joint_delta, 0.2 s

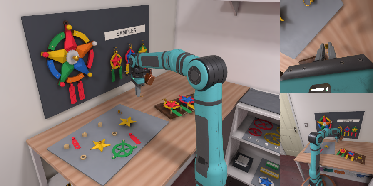R joints 38 7 98 0 75 97, 584 -402 101, 0 0 -100, 72 -70 0, 13. Camera 85 719 708, 36 -82 -44, -92 -39 -1

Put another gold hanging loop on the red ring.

R520495506500500375487
